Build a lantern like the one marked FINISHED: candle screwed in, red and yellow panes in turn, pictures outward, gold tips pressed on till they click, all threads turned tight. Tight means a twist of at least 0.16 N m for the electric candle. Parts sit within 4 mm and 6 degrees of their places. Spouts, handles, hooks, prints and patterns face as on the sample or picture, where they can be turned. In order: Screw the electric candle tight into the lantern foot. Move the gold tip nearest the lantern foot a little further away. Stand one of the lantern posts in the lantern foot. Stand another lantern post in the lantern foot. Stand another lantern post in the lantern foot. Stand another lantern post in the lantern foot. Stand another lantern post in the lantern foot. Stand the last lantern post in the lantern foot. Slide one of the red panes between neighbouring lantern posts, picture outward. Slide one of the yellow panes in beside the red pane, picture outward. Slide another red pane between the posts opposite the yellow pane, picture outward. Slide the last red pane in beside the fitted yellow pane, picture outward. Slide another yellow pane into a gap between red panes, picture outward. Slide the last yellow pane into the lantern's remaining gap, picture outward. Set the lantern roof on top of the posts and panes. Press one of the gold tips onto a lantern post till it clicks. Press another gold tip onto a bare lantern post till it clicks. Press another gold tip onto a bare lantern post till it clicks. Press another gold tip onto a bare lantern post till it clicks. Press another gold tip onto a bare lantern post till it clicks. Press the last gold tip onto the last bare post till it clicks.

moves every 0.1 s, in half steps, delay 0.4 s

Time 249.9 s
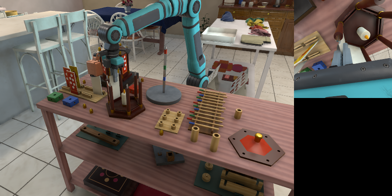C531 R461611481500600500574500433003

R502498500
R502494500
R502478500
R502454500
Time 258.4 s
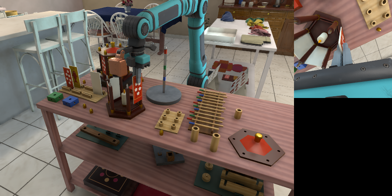C531 R491601453500600500574500433003

hold
R501498502
R497500505
R491502512
R486504515
R484504517
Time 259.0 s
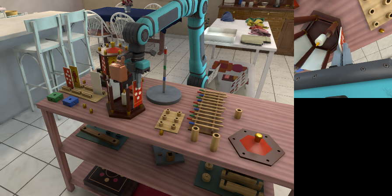C531 R491604454500600500574500433003

R484506515
R487510513
R491514510
R496518507
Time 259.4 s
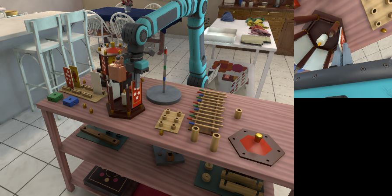C531 R489605455500600500574500433003

R501520504
R501518502
R502512500
hold
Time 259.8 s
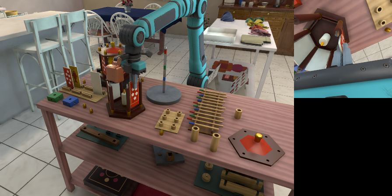C531 R486607457500600500574500433003

hold
hold
hold
R502506500
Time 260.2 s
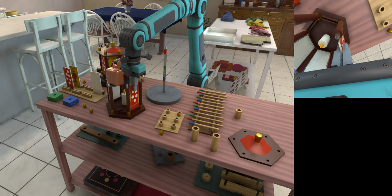C531 R486610457500600500574500433003

R502514500
R502520500
R501518502500500500512
R503510503
hold
R502498500
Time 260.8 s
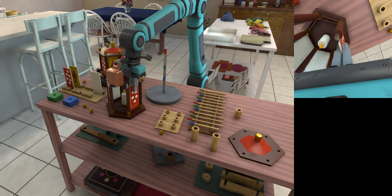C531 R486611457500600500574500433003

R502494500
R502476500
R502454500
R501422502
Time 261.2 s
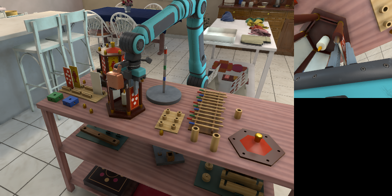C531 R486615457500600500574500433015

R499402504500498500511
R482398514500490498500
R463410526502480499500
R441436539503468497500
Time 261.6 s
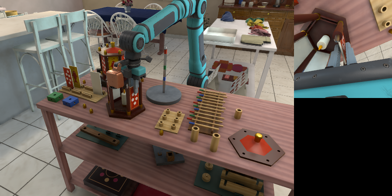C531 R486612457500600500574500433015

R424458549505460497500
R416478556505454497500
R414490559505454497500
R414498559504454499500
